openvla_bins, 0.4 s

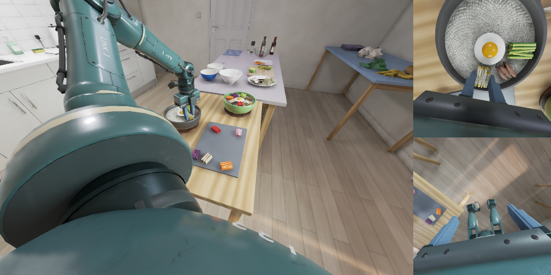R 349 24 140, 0 73 68, 60 55 -59, 110. L -84 -105 669, 1 73 68, 72 -48 50, 27. Base. Head 53 43. Camera 463, 0 -73 -68

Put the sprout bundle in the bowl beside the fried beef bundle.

128 128 128 128 128 128 255 129 132 131 128 128 128 57 128 128 128 128 128
